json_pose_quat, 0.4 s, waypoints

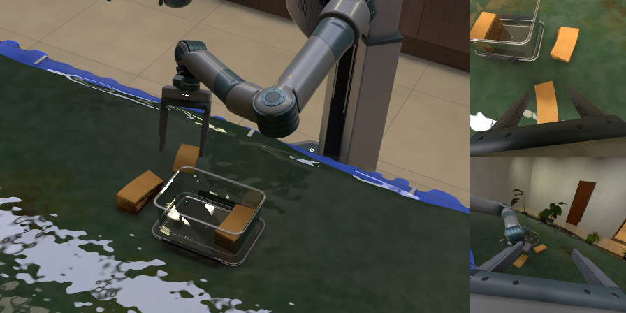R 616 7 1101, 24 93 -29, 97 -23 7, 128. L 561 313 798, 20 41 -89, 90 -43 0, 97. Camera 968 1912 2137, -25 -73 -64, -95 29 5
{"right": {"position": [0.616, 0.007, 1.101], "rotation": [0.346, -0.616, -0.514, -0.487], "gripper": 0.128}, "left": {"position": [0.561, 0.313, 0.798], "rotation": [0.126, -0.824, -0.517, -0.198], "gripper": 0.097}}

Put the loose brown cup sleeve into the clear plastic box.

{"right": {"rotation": [0.346, -0.615, -0.514, -0.488]}, "left": {"position": [0.548, 0.304, 0.763], "rotation": [0.125, -0.826, -0.513, -0.197], "gripper": 0.079}}
